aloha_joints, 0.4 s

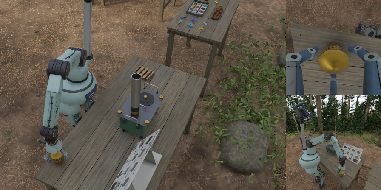R joints 71 54 92 12 33 -151, 142 -522 66, -1 0 -100, 34 94 0, 87, tips 0 -51 147, 45 26 147, -45 26 147. Torso joints 287. Base. Camera 953 -1168 1575, -27 65 -71, 90 42 5
[1.243, 0.942, 1.601, 0.204, 0.570, -2.640, 0.61, 0.000, -0.051, 0.147, 0.045, 0.026, 0.147, -0.045, 0.026, 0.147, 0.287, 0.000, 0.000, 0.000]

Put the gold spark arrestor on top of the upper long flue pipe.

[1.244, 0.942, 1.601, 0.204, 0.570, -2.640, 0.51, 0.000, -0.043, 0.147, 0.038, 0.022, 0.147, -0.038, 0.022, 0.147, 0.287, 0.000, 0.000, 0.000]
